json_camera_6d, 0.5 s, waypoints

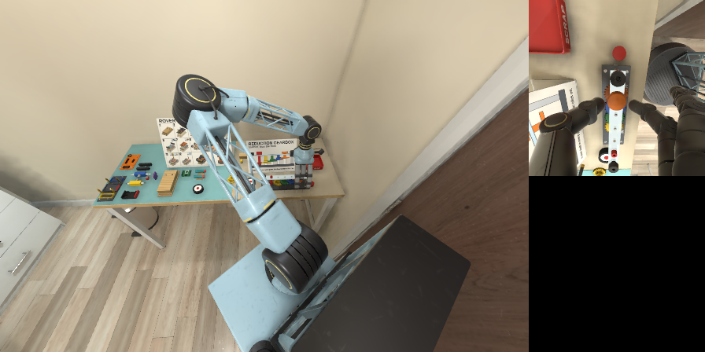R 191 -20 963, 0 68 74, 4 74 -68, 40, tips 0 -32 175, 30 96 176, 0 30 178, -30 97 176. Base. Camera 1635, 0 -64 -77
{"arm": {"position": [0.191, -0.020, 0.963], "rotation": [0.999, -0.033, 0.030, 0.044, 0.736, -0.675], "gripper": 0.040, "thumb": [0.000, -0.032, 0.175], "index": [0.030, 0.096, 0.176], "middle": [0.000, 0.030, 0.178], "ring": [-0.030, 0.097, 0.176]}, "base": [0.000, 0.000, 0.000]}

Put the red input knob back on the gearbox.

{"arm": {"position": [0.263, -0.028, 0.951], "rotation": [0.999, -0.032, 0.030, 0.044, 0.736, -0.676], "gripper": 0.043, "thumb": [0.000, -0.033, 0.175], "index": [0.030, 0.122, 0.159], "middle": [0.000, 0.032, 0.178], "ring": [-0.030, 0.123, 0.159]}, "base": [0.000, 0.000, 0.000]}
